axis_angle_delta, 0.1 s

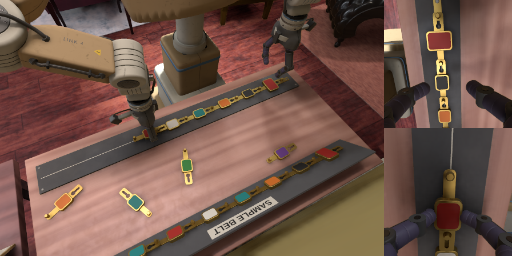R 281 -276 27, -1 0 -100, -100 1 1, 27, tips 0 -22 145, 0 22 146. L 297 142 136, 0 0 -100, 100 -1 0, 43, tips 0 30 146, 0 -30 146. Base. Camera 653 -319 644, -45 23 -86, 44 90 1

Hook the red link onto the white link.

right position: 0.0 -0.1 -0.3; rotation: 0.19 -0.77 0.60 0.1; gripper: 1.2; thumb: 0.0 2.2 -0.9; index: 0.0 -3.3 -1.5
left position: 0.0 0.0 0.0; gripper: 4.3; thumb: 0.0 0.0 0.0; index: 0.0 0.0 0.0
base: 0.0 0.0 0.0
